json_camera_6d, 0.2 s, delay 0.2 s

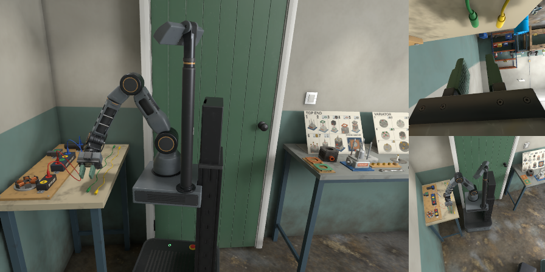R -526 173 1141, 4 82 -57, 99 4 13, 30. Base. Camera 631, 5 -95 -32
{"arm": {"position": [-0.526, 0.173, 1.141], "rotation": [-0.129, 0.572, 0.810, 0.991, 0.044, 0.127], "gripper": 0.030}, "base": [0.000, 0.000, 0.000]}

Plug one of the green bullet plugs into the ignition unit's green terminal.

{"arm": {"position": [-0.522, 0.194, 1.150], "rotation": [-0.086, 0.658, 0.748, 0.996, 0.031, 0.087], "gripper": 0.030}, "base": [0.000, 0.000, 0.000]}
